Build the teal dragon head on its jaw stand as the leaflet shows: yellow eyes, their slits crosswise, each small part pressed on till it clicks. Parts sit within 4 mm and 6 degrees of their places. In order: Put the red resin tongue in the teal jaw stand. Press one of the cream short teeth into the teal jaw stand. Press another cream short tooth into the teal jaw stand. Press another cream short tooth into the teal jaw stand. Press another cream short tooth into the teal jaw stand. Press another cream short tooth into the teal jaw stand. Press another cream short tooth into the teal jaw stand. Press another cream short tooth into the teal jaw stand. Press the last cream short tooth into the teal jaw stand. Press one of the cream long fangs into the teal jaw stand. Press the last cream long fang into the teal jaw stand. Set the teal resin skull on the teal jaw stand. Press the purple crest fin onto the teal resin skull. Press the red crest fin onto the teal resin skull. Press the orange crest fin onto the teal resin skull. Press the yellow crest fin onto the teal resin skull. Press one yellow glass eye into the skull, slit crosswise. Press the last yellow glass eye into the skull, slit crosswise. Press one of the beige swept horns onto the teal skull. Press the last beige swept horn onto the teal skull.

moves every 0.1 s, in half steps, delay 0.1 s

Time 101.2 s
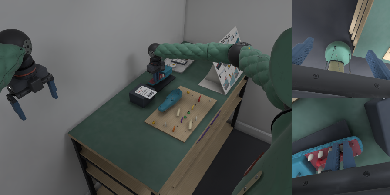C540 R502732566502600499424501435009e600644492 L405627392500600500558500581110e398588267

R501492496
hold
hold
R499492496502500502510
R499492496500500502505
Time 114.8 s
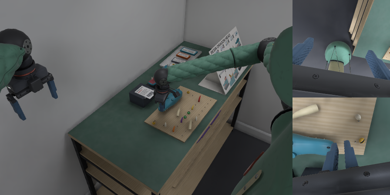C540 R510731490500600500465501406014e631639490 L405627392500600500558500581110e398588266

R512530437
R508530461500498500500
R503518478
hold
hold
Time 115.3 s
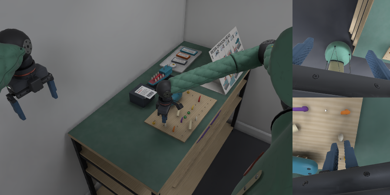C540 R511737481500600500466500406014e631641490 L405627392500600500558500581110e398588266

hold
hold
R503516496500500500507
R505536497
R503538496
R500530498
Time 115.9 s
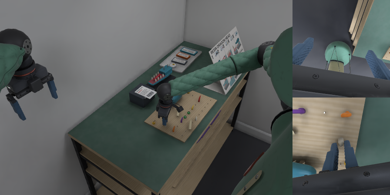C540 R512743480500600500466500406014e631644489 L405627392500600500558500581110e398588266

R500516498
hold
hold
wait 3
R500496498500500500479
hold
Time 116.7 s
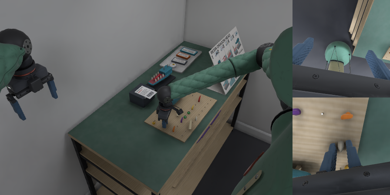C540 R512746480500600500466500406021e630645489 L405627392500600500558500581110e398588266

hold
hold
hold
hold
R500486500
R497464506
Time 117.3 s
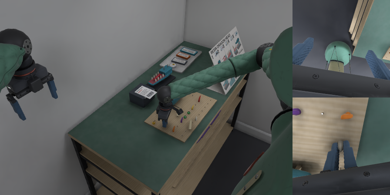C540 R512745480500600500466500406011e630645489 L405627392500600500558500581110e398588266

R494448525500496500500
R488442551500494500500
R483444572500492500500
R481454580500490498500e470486509
R478460586502490500500
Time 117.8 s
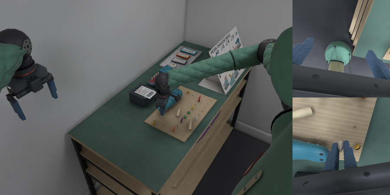C540 R508731496500600499473500404011e629639491 L405627392500600500558500581110e398588266

R478466590502490500500
R480472590500488500500
R478474592502488500500
R478478592502488500500
R478480592502488500500
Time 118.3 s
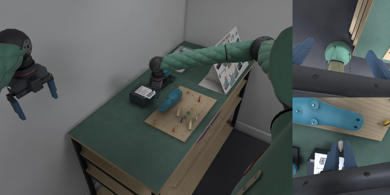C540 R502725519500600500482500402011e624638492 L405627392500600500558500581110e398588266

R477482594502488500500
R477486594502488500500e430506505
R478492592502488500500
R477492594502490500500
R478500590502490500500
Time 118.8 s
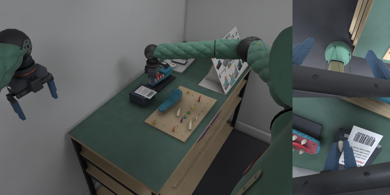C540 R495722549500600499494499400011e607639494 L405627392500600500558500581110e398588266

R478504588502490500500
R482510574502494500500
R488516551504496501500
R494514527
hold
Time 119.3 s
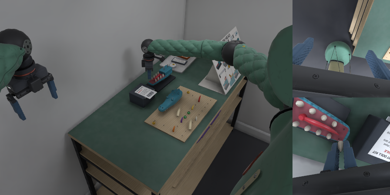C540 R491726567500600500500500400011e592642493 L405627392500600500558500581110e398587266

hold
hold
hold
R498508498500500498500
R498518498
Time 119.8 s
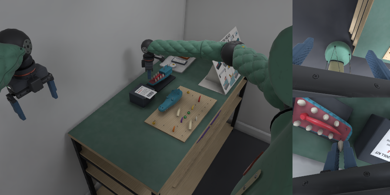C540 R491727567500600500500500400011e592642492 L405627392500600500558500581110e398587266

R499516496
R502506498
R503500496
R503500496
R503502496
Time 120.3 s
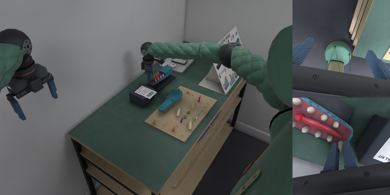C540 R491731567501600500500500400011e591644492 L405627392500600500558500581110e398587266

R500502498e462506494
hold
hold
R501496496
hold
hold
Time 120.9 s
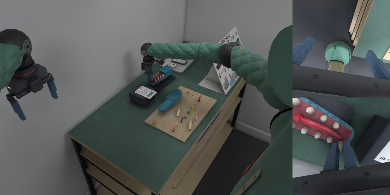C540 R491732567501600500500500400011e590644492 L405627392500600500558500581110e398587266

hold
hold
R503494496
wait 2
R501496496
hold
R501498496
R501506496
R501510496
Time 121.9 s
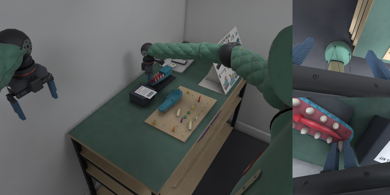C540 R491732567501600500500500400011e590644492 L405627392500600500558500581110e398587266

R501514496
R501516496
R501516496
R501512496
R501506496
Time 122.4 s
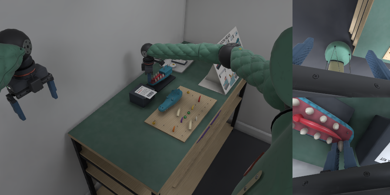C540 R491732567501600501500501400011e589645492 L405627392500600500558500581110e398587266

R501500496
R501494496
R501492496
hold
hold
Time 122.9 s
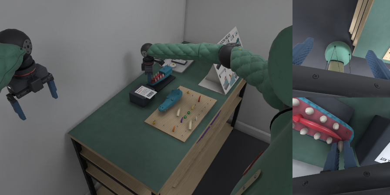C540 R491732567501600500500500400011e590645492 L405627393500600500558500581110e398588266

hold
R501492496500500500510
R501492496500500500505
hold
hold
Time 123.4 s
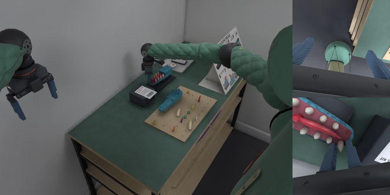C540 R491732567501600500500500400016e590644492 L405627392500600500558500581110e398587266

R503492496
R503466496
R507440491500498500500
R530440464500486500500
R553456435500474500500e569480509
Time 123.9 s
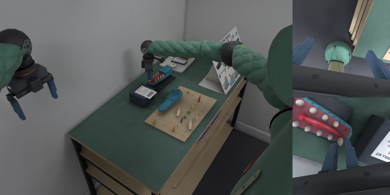C540 R492724565500600500502500400016e598640493 L405627392500600500558500581110e398587266

R565472423500468500500e580480504
R565484421498464500500
R560494424498464500500
R556500430498464500500
R555502432498464500500
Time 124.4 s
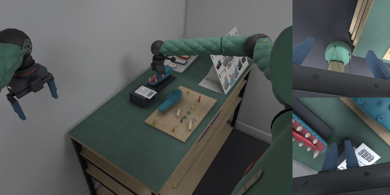C540 R507719547500600501530501405016e620635493 L405627392500600500558500581110e398587266

R555502434498464500500
R555502434498462500500
R553504433498462500500e542488492
R550506437500464500500e535486493
R552506437500464500500
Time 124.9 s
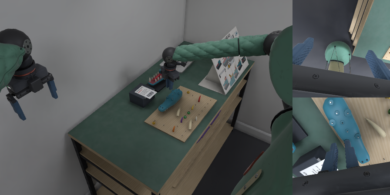C540 R523721528500600501564500423016e642629490 L405627392500600500558500581110e398588266

R550508437498464500500
R553510435498464500500
R553512435500464500500
R555514434500464500500
R555518432498466500500
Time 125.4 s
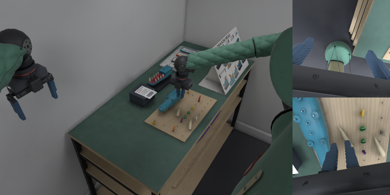C540 R536724512500600501585501447016e653625486 L405627392500600500558500581110e398588266

R558522430498466500500
R558526430500466500500
R557532432500468500500
R545536446500476500500
R526532466500486500500
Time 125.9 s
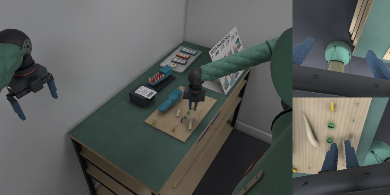C540 R553733492500600501598500479016e666620480 L405627392500600500558500581110e398588266

R513520482
hold
hold
hold
R502516498500500500505
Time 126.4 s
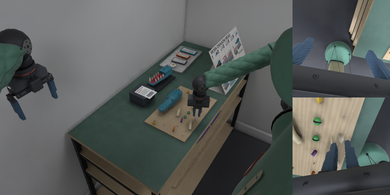C540 R555737490500600500599500483016e667621480 L405627392500600500558500581110e398588266

R502534498
R500538498
R498532500
R500516498
hold
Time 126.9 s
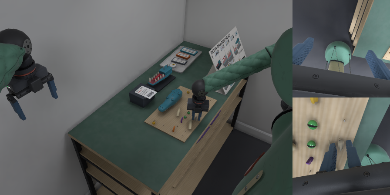C540 R555745490500600500599500483021e664625481 L405627392500600500558500581110e398588266

hold
hold
R500496498500500500479
hold
hold
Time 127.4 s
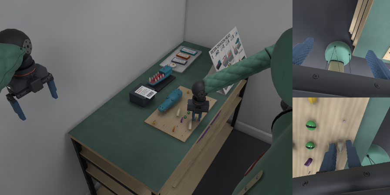C540 R556745490500600500599500483013e664624481 L405627392500600500558500581110e398588266

hold
R500494498
R495474503
R488452512
R473442532
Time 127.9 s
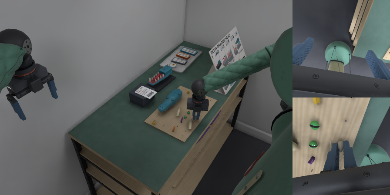C540 R554740491500600500599500483011e665623481 L405627392500600500558500581110e398588266

R455442552e465504517
R445450564
R440456572
R440466572
R438468573
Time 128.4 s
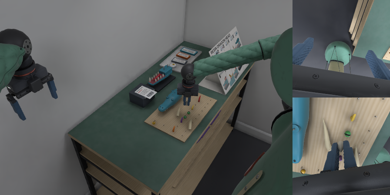C540 R541729507500600500599500483011e658624484 L405627392500600500558500581110e398588266

R438472575
R438476575
R438478575
R436482575e412526521
R435486577e406524520
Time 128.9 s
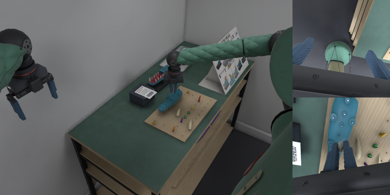C540 R522723531500600499599500483011e637631491 L405627392500600500558500581110e398588266

R436488575e402526517
R438492575e401526513
R437496577
R438502575
R443506568
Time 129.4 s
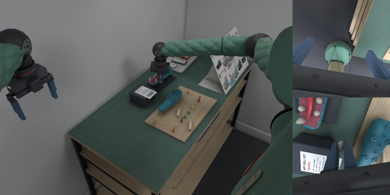C540 R504723553500600499599500483011e613636494 L405627392500600500558500581110e398588266

R458512550
R472516534
R488510514
hold
hold
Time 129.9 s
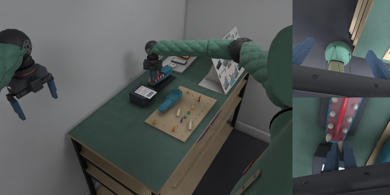C540 R497726562500600500599500483011e602640494 L405627392500600500558500581110e398587266

hold
R500508498
R498518500
R498516498
R500506498
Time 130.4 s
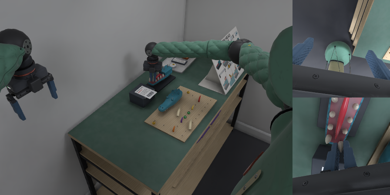C540 R497729562500600500599500483011e600641493 L405627392500600500558500581110e398588266

R502502498
R501500496
R501502496
R500502498
R501502496
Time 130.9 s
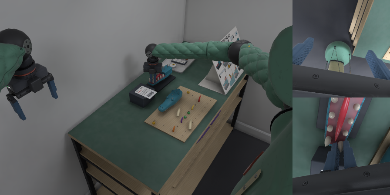C540 R497731562500600500599500483011e600642493 L405627392500600500558500581110e398587266

hold
hold
hold
R501502496
R501508496
R501512496e466510497
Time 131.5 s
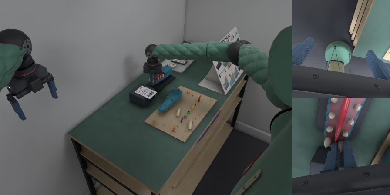C540 R497732562500600500599500483011e600643493 L405627392500600500558500581110e398587266

R501516496
R501516496
hold
R501510496
R501504496
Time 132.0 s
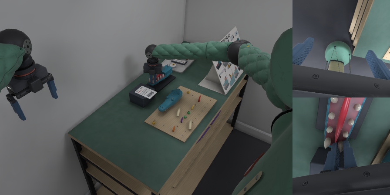C540 R497732562500600500599500483011e599642493 L405627392500600500558500581110e398588267

R501498496
R501494496
R501492496
hold
hold
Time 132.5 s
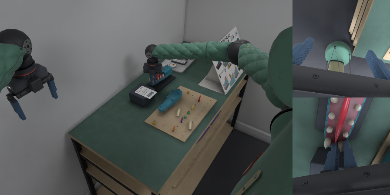C540 R497732562500600500599500483011e600642493 L405627392500600500558500581110e398588266

R501492496502500500510
R501492496500500500505
hold
hold
R503484496
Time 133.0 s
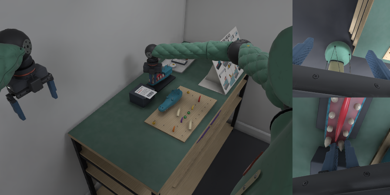C540 R497731562500600500599500483016e600641493 L405627392500600500558500581110e398588266

R503458496
R515444484502506500500
R535450457500514500500
R556466440500522500500
R563484433500528500500e563490498
